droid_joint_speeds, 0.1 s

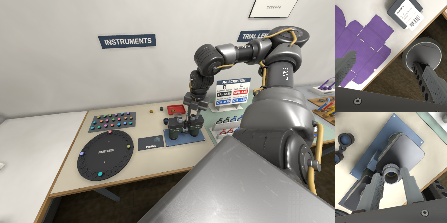R joints 135 67 -130 137 -80 13 -138, 349 -413 1039, -1 0 -100, -91 -41 0, 33. L joints -3 142 2 102 -73 50 112, 372 529 1269, 0 0 -100, 0 -100 0, 110. Torso joints 763. Base. Head -39 44. Camera 114 -52 1463, 56 -45 -70, -63 -78 0

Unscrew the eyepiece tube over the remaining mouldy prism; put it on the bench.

[0.02, -0.01, -0.07, 0.01, 0.04, -0.07, 2.21, 0.70, -0.01, 0.01, 0.01, -0.01, 0.00, 0.01, 0.00, 0.00, -0.002, 0.000, 0.000, 0.00, 0.00, 0.00]
